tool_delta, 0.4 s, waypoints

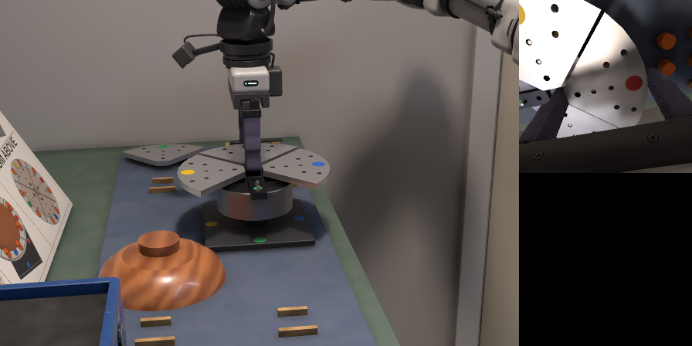R -23 345 1022, 0 100 -1, -10 1 100, 87. Camera 446, -1 35 94, 100 3 0

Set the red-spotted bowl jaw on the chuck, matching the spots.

R500500503500500500515
